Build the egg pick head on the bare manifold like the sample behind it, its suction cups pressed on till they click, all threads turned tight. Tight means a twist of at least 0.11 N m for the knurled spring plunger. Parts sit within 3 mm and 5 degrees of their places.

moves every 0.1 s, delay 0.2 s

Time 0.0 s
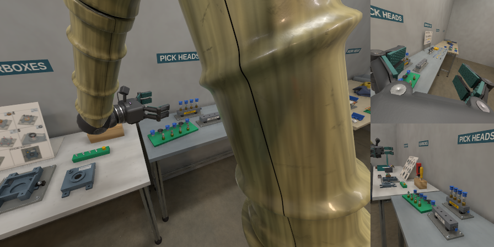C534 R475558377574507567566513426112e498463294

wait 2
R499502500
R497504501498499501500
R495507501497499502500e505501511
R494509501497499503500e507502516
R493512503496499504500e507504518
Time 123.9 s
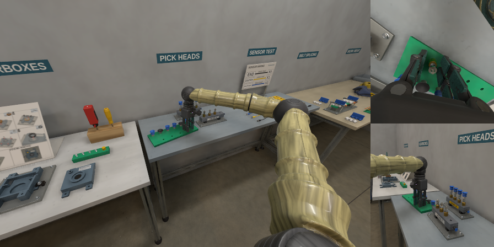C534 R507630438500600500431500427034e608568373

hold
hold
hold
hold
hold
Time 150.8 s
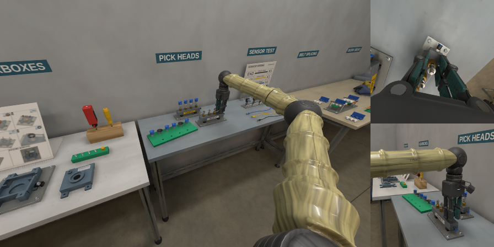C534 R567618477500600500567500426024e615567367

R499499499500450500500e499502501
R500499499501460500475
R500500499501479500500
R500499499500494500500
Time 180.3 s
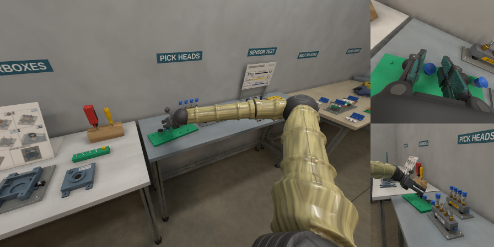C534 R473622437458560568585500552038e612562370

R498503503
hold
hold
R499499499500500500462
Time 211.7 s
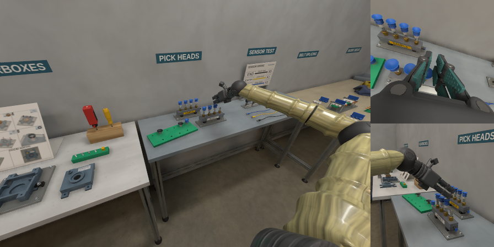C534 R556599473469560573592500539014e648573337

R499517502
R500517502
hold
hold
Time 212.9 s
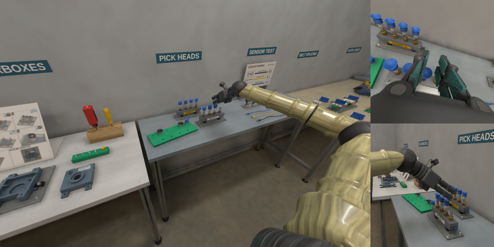C534 R557598474469560574592500539036e648573337

hold
hold
hold
R498500499
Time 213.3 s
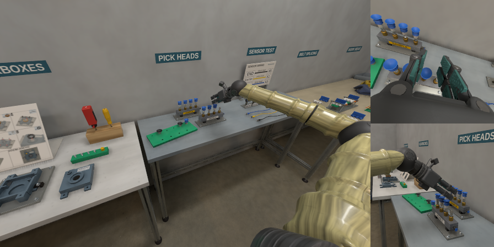C534 R555598473469560574592500539036e647573336

hold
hold
hold
R500501499
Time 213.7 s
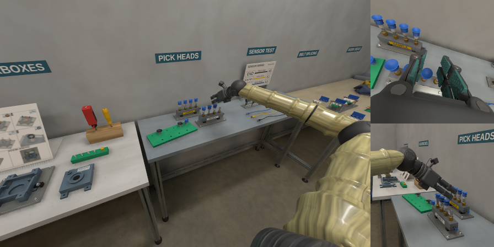C534 R555598473469560574592500539036e647573337

hold
R500501500
hold
hold
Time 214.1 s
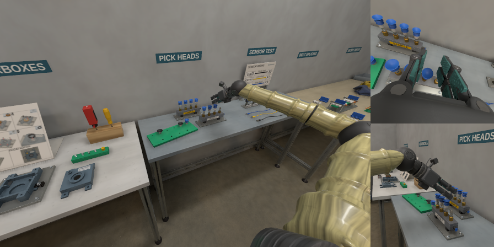C534 R556598473469560574592500539036e648573337

R499505502
R498509505
R498512504
R499512501
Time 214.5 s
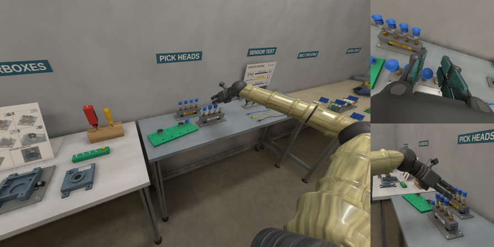C534 R557599475469560574592500539036e648573338

R499509499
R499505499
R499502499
R499500499
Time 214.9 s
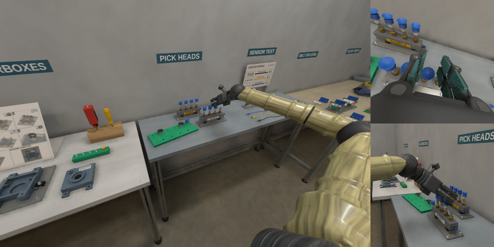C534 R556604475469560574592500539036e648573339

hold
R499499499500500500464
hold
hold
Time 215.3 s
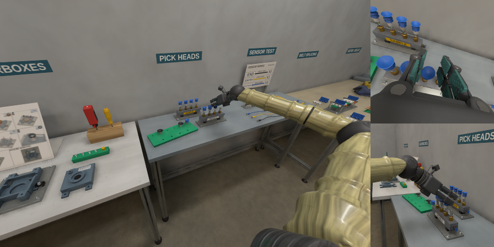C534 R556604475469560574592500539036e648573338

hold
R501499500
hold
hold
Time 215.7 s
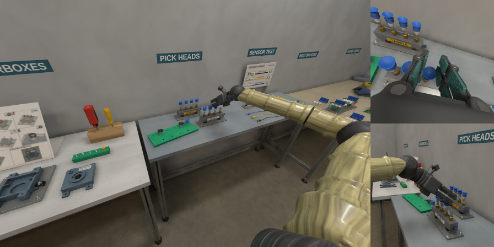C534 R556604475468560574592501539027e649573339

R501498500
R501497500
hold
R501496500
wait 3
R500497500500500499510
R499499500500500499508
hold
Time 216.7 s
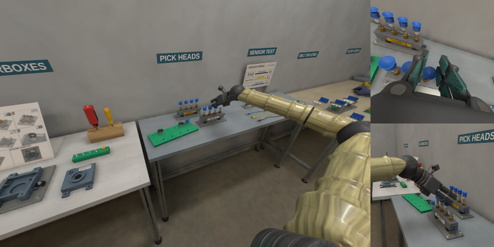C534 R556604475468560573592501539028e649573339

hold
hold
hold
hold
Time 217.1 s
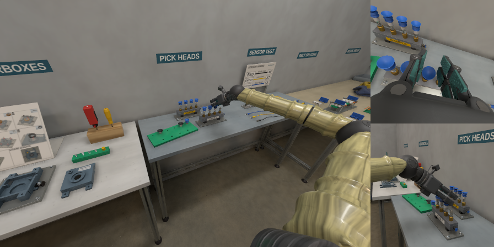C534 R556604475469560573592500539036e648573339

hold
hold
hold
R497497498
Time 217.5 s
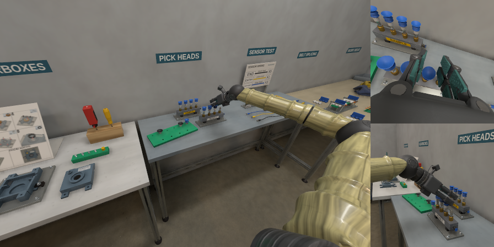C534 R555604475469560573592500539036e647573338

hold
hold
hold
R498486498
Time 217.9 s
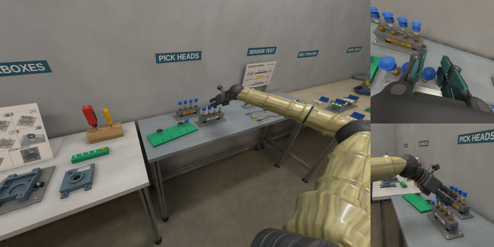C534 R554604474469560573592500539035e646572338

R496473497
R487465489500499500500e500501501
R476466480500497500500
R465480472500496500500
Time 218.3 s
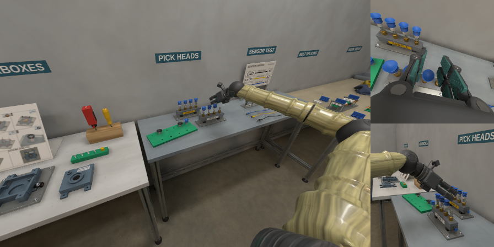C534 R553596473469560573592500539036e645572338

R458495468500496500500
R456512467500496500500
R458520470500496500500
R460528474500496500500
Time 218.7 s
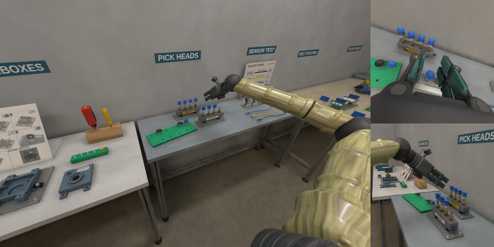C534 R539589463465560572590500544036e644570339

R462533478500496500500
R465538483499496500500
R469539487499497501500
R474536494499497501500
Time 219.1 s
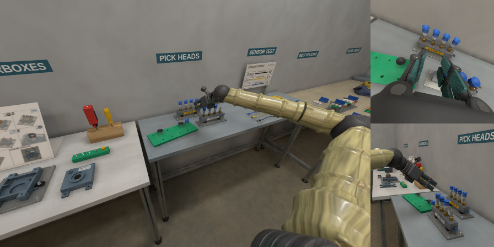C534 R522601452461560570587499549036e643569346

R478527500
R484516504500499500500
R490509505
R495504503
